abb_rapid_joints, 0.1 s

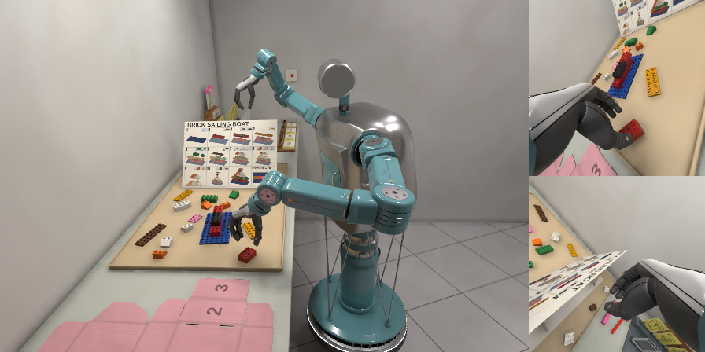R joints 131 70 -66 114 91 -110 49, 426 -349 324, -1 0 -100, 99 -14 -1, 16, tips 15 31 124, 21 63 125, 4 62 125. L joints 87 73 -69 105 97 -60 -16, 523 317 72, 1 -1 -100, -71 71 -1, 44, tips 15 -17 124, 21 -76 125, 4 -76 125. Torso joints 217. Base. Camera 591 1127 617, -14 -91 -40, -98 18 -5
T_ROB_R: MoveAbsJ [131.2,69.6,-65.6,113.6,91.2,-110.4,49.4], vmax, fine, tool0;
T_ROB_R: g_MoveTo 16.5;
T_ROB_R: Set_thumb [15.3,31.1,124.3];
T_ROB_R: Set_index [20.8,62.7,125.0];
T_ROB_R: Set_middle [4.2,62.4,125.1];
T_ROB_L: MoveAbsJ [86.5,73.2,-69.1,105.2,97.0,-60.3,-15.9], vmax, fine, tool0;
T_ROB_L: g_MoveTo 44.1;
T_ROB_L: Set_thumb [14.9,-17.0,124.5];
T_ROB_L: Set_index [21.1,-76.0,125.1];
T_ROB_L: Set_middle [4.2,-76.1,125.2];
Set_torso [216.5];
Set_base [0.0,0.0,0.0];

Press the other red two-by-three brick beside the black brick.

T_ROB_R: Set_thumb [15.2,31.3,124.2];
T_ROB_R: Set_index [20.8,63.3,124.9];
T_ROB_R: Set_middle [4.2,63.2,125.0];
T_ROB_L: MoveAbsJ [84.7,73.1,-69.9,105.1,96.0,-58.6,-16.4], vmax, fine, tool0;
T_ROB_L: Set_thumb [15.1,-17.0,124.5];
T_ROB_L: Set_index [21.0,-75.9,125.2];
T_ROB_L: Set_middle [4.2,-76.2,125.2];
Set_base [0.0,-0.1,0.0];
